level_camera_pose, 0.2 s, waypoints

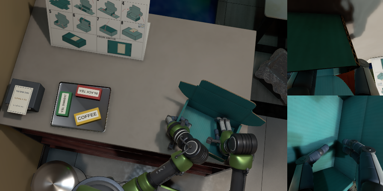R 310 1331 278, -11 71 69, 12 -68 72, 34, tips 0 -25 145, 12 26 146, -12 27 147. L 151 1335 305, 13 83 54, -89 -15 44, 4, tips 0 13 144, 12 -10 144, -12 -7 143. Base. Camera 1365, 0 96 29, 100 0 0
R577833319489571569512432572034t500500500i500500500m500500500 L538834326513583554411485544004t500500500i500500500m500500500 B500500500

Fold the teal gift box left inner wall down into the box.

R577835319489573568512433573073t500466501i500501500m500508501 L538836326517585551411491544000t500494498i500501500m500504499
